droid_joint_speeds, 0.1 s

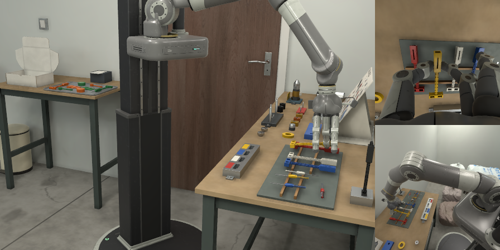R joints -46 69 -23 76 20 40 61, 640 343 68, 13 0 -99, 54 -84 7, 10, tips 0 -19 175, 30 98 175, 0 14 178, -30 96 176. Torso joints 972. Base. Camera 1550 -913 556, -79 55 -28, 57 82 2

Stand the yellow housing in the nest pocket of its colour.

[0.24, -0.50, 0.43, 0.85, 0.54, -1.16, -0.19, 1.00, 0.000, 0.000, 0.000, 0.000, 0.000, 0.000, 0.000, 0.000, 0.000, 0.000, 0.000, 0.000, -0.001, 0.000, 0.000, 0.00]
